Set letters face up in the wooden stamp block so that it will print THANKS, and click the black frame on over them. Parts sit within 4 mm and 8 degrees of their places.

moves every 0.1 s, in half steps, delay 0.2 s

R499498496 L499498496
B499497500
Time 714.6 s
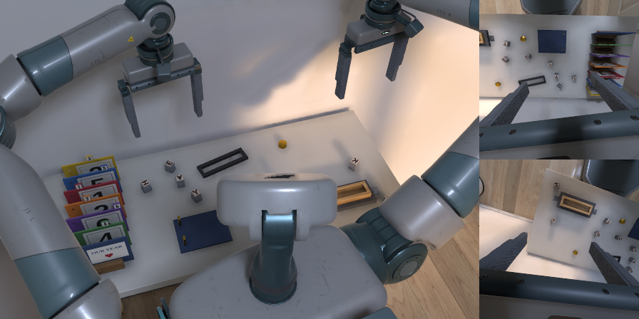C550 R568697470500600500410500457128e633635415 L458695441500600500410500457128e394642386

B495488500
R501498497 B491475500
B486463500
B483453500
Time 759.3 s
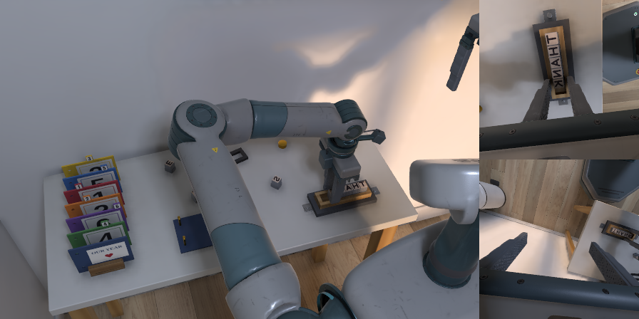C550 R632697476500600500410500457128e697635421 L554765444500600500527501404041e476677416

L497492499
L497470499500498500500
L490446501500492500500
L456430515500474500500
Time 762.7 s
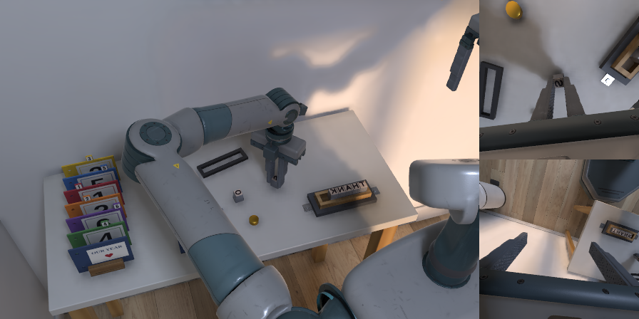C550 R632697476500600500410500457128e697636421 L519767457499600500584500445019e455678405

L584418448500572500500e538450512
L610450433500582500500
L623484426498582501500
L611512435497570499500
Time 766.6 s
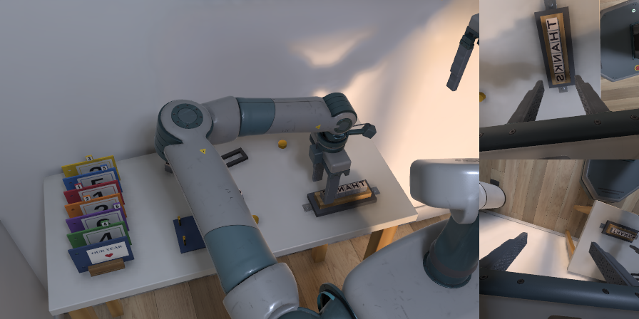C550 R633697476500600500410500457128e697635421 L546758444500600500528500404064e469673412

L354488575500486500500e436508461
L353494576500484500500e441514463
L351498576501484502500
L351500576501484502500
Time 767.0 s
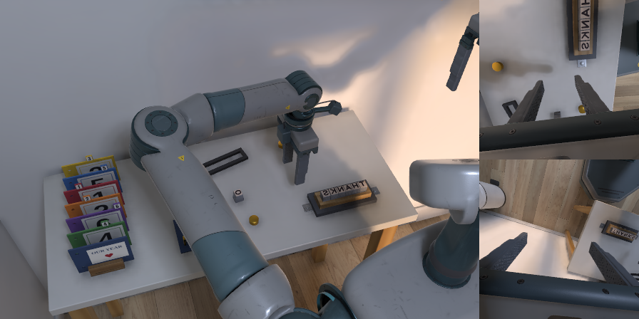C550 R632697476500600500410500457128e697635421 L527752455500600500534500406064e458672405

L351502576503484501500
L356510574503484501500
L367522569503486501500
L395536553
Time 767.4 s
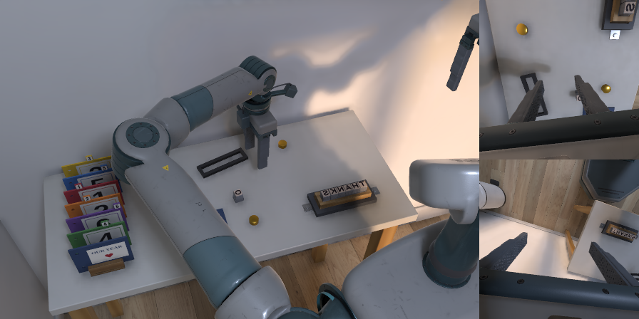C550 R632697475500600500410500457128e697636421 L503752467500600499543499410064e451675401

L431546534501494502500
L466540518
L487526506
hold
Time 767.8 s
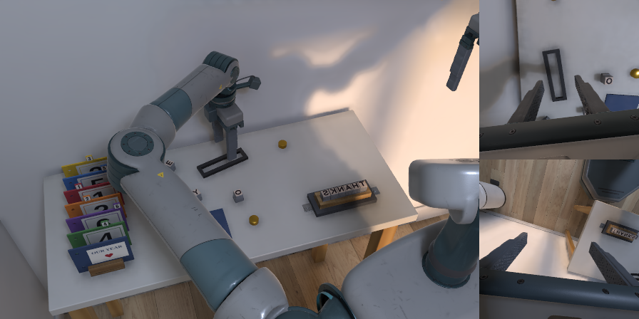C550 R632697476500600500410500457128e697636421 L485757477500600500548499412064e449680400

hold
hold
L499516496
L499532496
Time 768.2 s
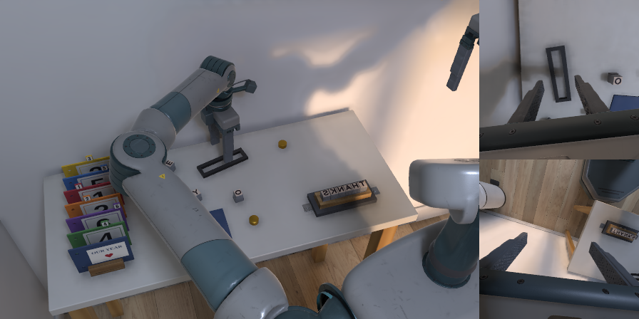C550 R633697475500600500410500457128e697636420 L483760478500600500549500413064e449682401

L499548496
L499554498
L501548497
L501538497
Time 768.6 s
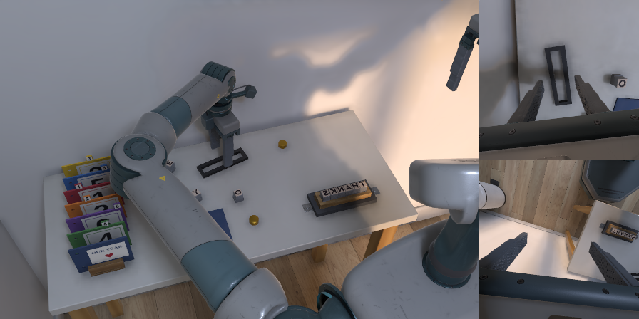C550 R632697476500600500410500457128e697636421 L483766478500600500549500413064e449685401

L501524497
hold
hold
hold
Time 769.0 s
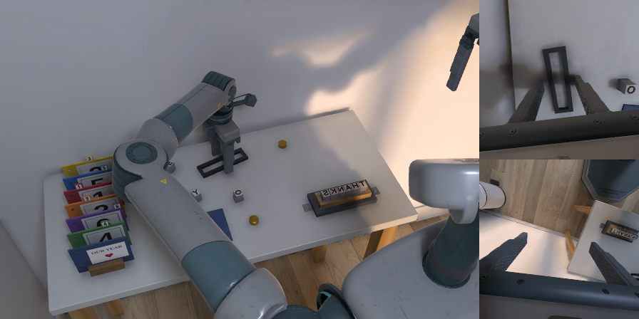C550 R632697476500600500410500457128e697636420 L484772478500600500549500413064e449689401

L499498496
hold
L499498496502500499460
L499498498502500499460
L499498498500500500460
L499498498500500500490
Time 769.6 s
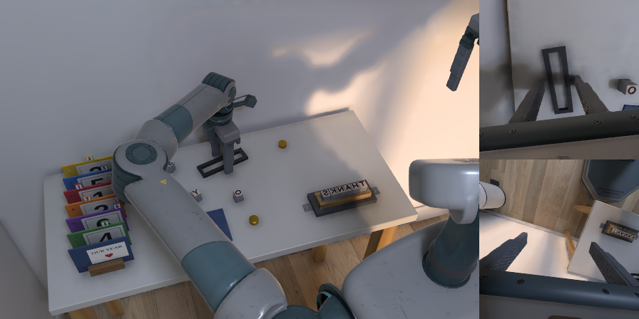C550 R632697476500600500410500457128e697636421 L483772478500600500549500413046e449689401

L499484498500500500490
L499460498500500500490
L510426492e503456497
L533396485500504500500e507438496
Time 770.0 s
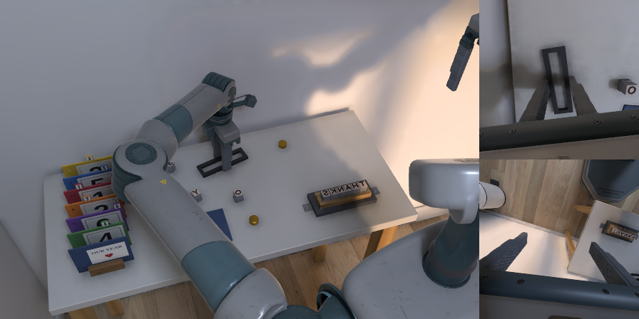C550 R632697476500600500410500457128e697636421 L483771478500600500549500413041e449689401

L568394470500508500500e515432501
L608414452500510500500
L638446440500512500500
L656472432497514499500
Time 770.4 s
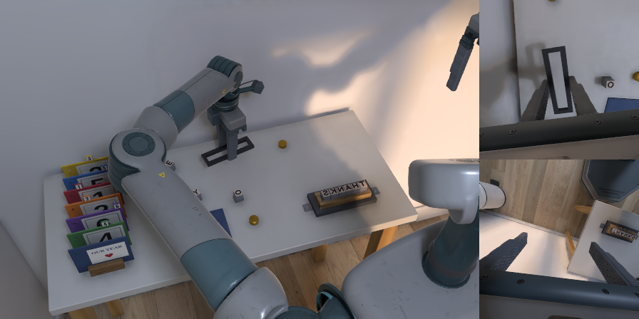C550 R632697475500600500410500457128e697636420 L490757476500600501547501412041e449680400

L662488430497514499500
L666494428499516498500
L666498428499516498500
L666498428499516498500e581484544
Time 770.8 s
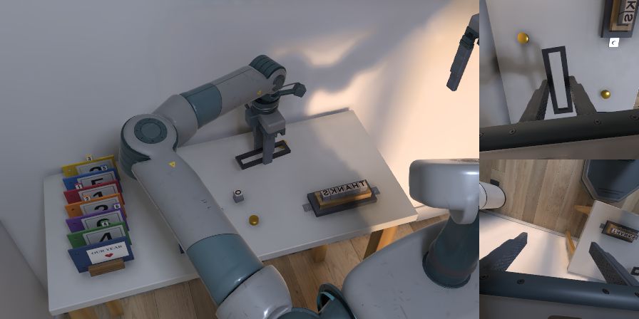C550 R633697476500600499410500457128e697636421 L514752466499600500540500408041e455674403

L664500429499514498500
L662502430499512498500
L648510437499512498500
L625518447
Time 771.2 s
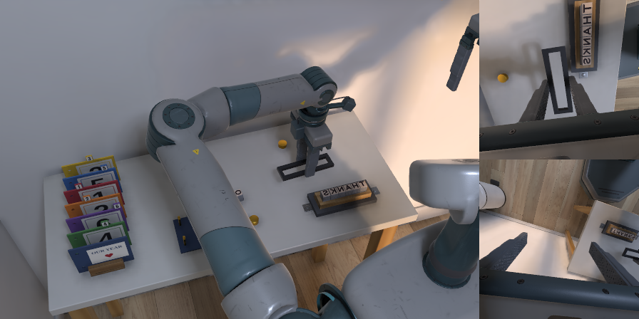C550 R633697476500600500410500457128e697636421 L540752455499600500532500405041e467671410

L588528459500506500500
L551536476
L523532486
L508522493
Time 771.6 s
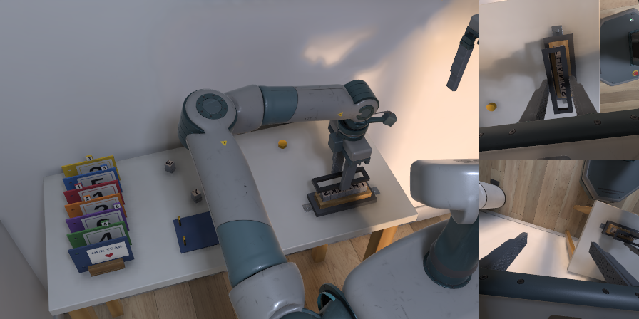C550 R633697476500600500410500457128e697635421 L560755447499600500528500404041e481671416

hold
hold
hold
hold
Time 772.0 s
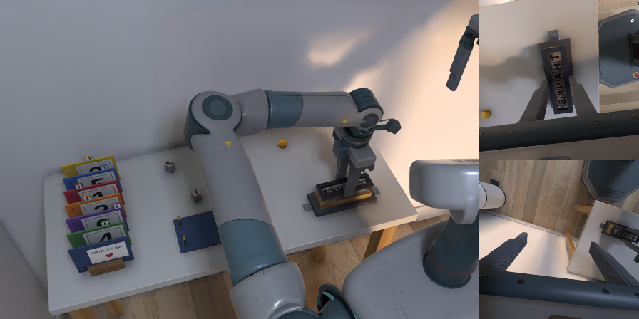C550 R632697476500600500410500457128e697635421 L562759446500600500528500404041e483674418

L499500498
L499504498
L499508498
L499510498
L499512498
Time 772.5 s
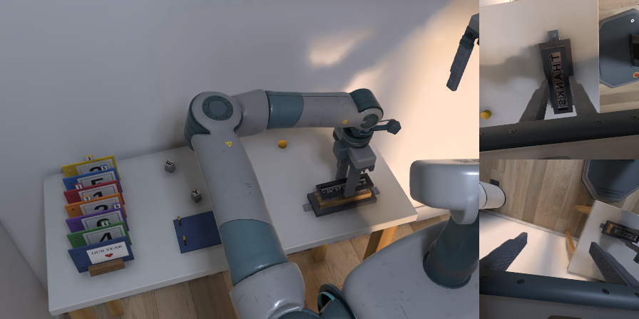C550 R632697475500600500410500457128e697635421 L562760446500600500528500404041e483674418

L499514498
L499514498
L499514496
L499514496
